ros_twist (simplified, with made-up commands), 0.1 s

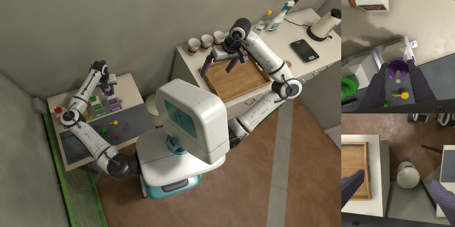R 359 -289 521, 0 0 -100, 0 100 0, 128. L 573 253 167, 0 0 -100, -6 -100 0, 36. Base. Camera -61 159 1231, 34 -22 -91, -29 -95 12

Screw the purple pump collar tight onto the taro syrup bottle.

right_twist: {linear: {x: 0.000, y: 0.000, z: 0.000}, angular: {x: 0.00, y: 0.00, z: 0.00}}
right_gripper: {position: 0.128}
left_twist: {linear: {x: 0.000, y: 0.000, z: 0.000}, angular: {x: -0.01, y: 0.00, z: -0.04}}
left_gripper: {position: 0.050}
cmd_vel: {linear: {x: 0.000, y: 0.000}, angular: {z: 0.00}}
